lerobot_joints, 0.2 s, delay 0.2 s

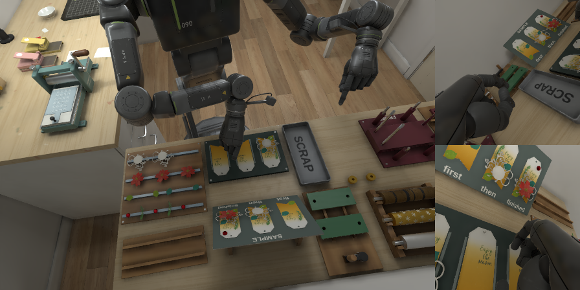R joints 68 8 -95 100 34 -107 118, 413 7 47, 1 -4 -100, 88 -48 2, 30, tips 16 16 107, 16 78 108, 6 44 74, -10 40 66, -22 39 59. L joints 1 38 31 115 74 -85 -32, 392 383 162, 23 -16 -96, -80 54 -28, 0, tips 33 -78 94, 29 -110 122, 6 -40 64, -10 -38 59, -22 -38 55. Torso joints 373. Base. Camera 786 -104 747, -50 6 -86, 28 96 -9
{"right_j1.pos": 67.5, "right_j2.pos": 8.5, "right_j3.pos": -95.4, "right_j4.pos": 99.9, "right_j5.pos": 33.9, "right_j6.pos": -106.7, "right_j7.pos": 117.7, "right_grip.pos": 32, "right_thumb_x.pos": 15.8, "right_thumb_y.pos": 15.8, "right_thumb_z.pos": 106.9, "right_index_x.pos": 15.8, "right_index_y.pos": 78.5, "right_index_z.pos": 107.7, "right_middle_x.pos": 6.3, "right_middle_y.pos": 43.8, "right_middle_z.pos": 73.8, "right_ring_x.pos": -9.8, "right_ring_y.pos": 40.1, "right_ring_z.pos": 66.1, "right_little_x.pos": -21.5, "right_little_y.pos": 38.9, "right_little_z.pos": 59.5, "left_j1.pos": 0.8, "left_j2.pos": 37.5, "left_j3.pos": 30.9, "left_j4.pos": 114.5, "left_j5.pos": 74.4, "left_j6.pos": -85.1, "left_j7.pos": -32.2, "left_grip.pos": 0, "left_thumb_x.pos": 32.9, "left_thumb_y.pos": -77.6, "left_thumb_z.pos": 94.1, "left_index_x.pos": 29.0, "left_index_y.pos": -109.8, "left_index_z.pos": 121.5, "left_middle_x.pos": 5.7, "left_middle_y.pos": -39.9, "left_middle_z.pos": 64.1, "left_ring_x.pos": -9.8, "left_ring_y.pos": -38.1, "left_ring_z.pos": 58.9, "left_little_x.pos": -21.9, "left_little_y.pos": -37.6, "left_little_z.pos": 54.8, "t1.pos": 373.4, "forward.pos": 0.0, "left.pos": 0.0, "turn_left.pos": 0.0}

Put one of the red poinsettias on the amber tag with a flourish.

{"right_j1.pos": 69.2, "right_j2.pos": 27.7, "right_j3.pos": -98.4, "right_j4.pos": 114.4, "right_j5.pos": 29.9, "right_j6.pos": -98.2, "right_j7.pos": 112.6, "right_grip.pos": 31, "right_thumb_x.pos": 15.8, "right_thumb_y.pos": 15.4, "right_thumb_z.pos": 106.7, "right_index_x.pos": 15.5, "right_index_y.pos": 78.6, "right_index_z.pos": 107.7, "right_middle_x.pos": 6.3, "right_middle_y.pos": 44.0, "right_middle_z.pos": 73.1, "right_ring_x.pos": -9.9, "right_ring_y.pos": 40.7, "right_ring_z.pos": 65.5, "right_little_x.pos": -21.4, "right_little_y.pos": 39.1, "right_little_z.pos": 59.4, "left_j1.pos": 0.7, "left_j2.pos": 37.5, "left_j3.pos": 30.9, "left_j4.pos": 114.3, "left_j5.pos": 74.3, "left_j6.pos": -85.1, "left_j7.pos": -32.4, "left_grip.pos": 0, "left_thumb_x.pos": 32.9, "left_thumb_y.pos": -77.6, "left_thumb_z.pos": 94.1, "left_index_x.pos": 29.2, "left_index_y.pos": -109.4, "left_index_z.pos": 121.2, "left_middle_x.pos": 5.8, "left_middle_y.pos": -39.9, "left_middle_z.pos": 64.4, "left_ring_x.pos": -9.8, "left_ring_y.pos": -38.1, "left_ring_z.pos": 58.9, "left_little_x.pos": -21.7, "left_little_y.pos": -37.7, "left_little_z.pos": 54.9, "t1.pos": 374.8, "forward.pos": 0.1, "left.pos": 0.0, "turn_left.pos": 0.0}
